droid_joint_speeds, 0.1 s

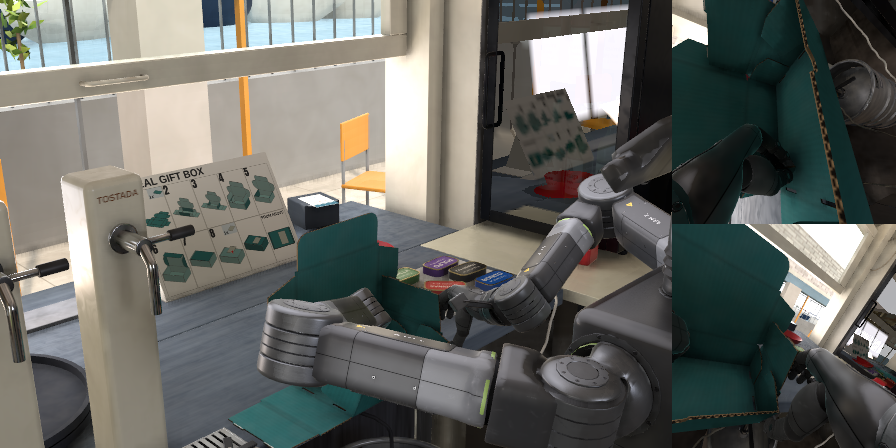R joints 101 29 -113 128 30 -102 133, 466 -112 85, 49 1 -87, 78 -44 44, 67, tips 15 6 125, 21 88 125, 4 87 126, -13 88 122, -27 89 109. L joints 98 31 -112 97 51 -44 22, 570 89 20, 41 30 -86, -55 83 3, 0, tips 13 -40 125, 21 -52 125, 5 -52 124, -10 -43 56, -22 -41 51. Torso joints 376. Base. Camera -378 931 729, 70 -64 -31, -68 -73 -2

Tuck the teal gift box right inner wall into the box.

[0.00, 0.00, -0.01, -0.02, -0.01, 0.02, -0.01, 0.30, 0.000, 0.000, 0.000, 0.000, 0.000, 0.000, 0.000, 0.000, 0.000, 0.000, 0.000, 0.000, 0.000, 0.000, 0.000, 0.00, 0.00, 0.00, 0.00, 0.00, 0.00, 0.00, 1.00, 0.000, 0.000, 0.000, 0.000, 0.000, 0.000, 0.000, 0.000, 0.000, 0.000, 0.000, 0.000, 0.000, 0.000, 0.000, -0.001, 0.000, 0.000, 0.00]
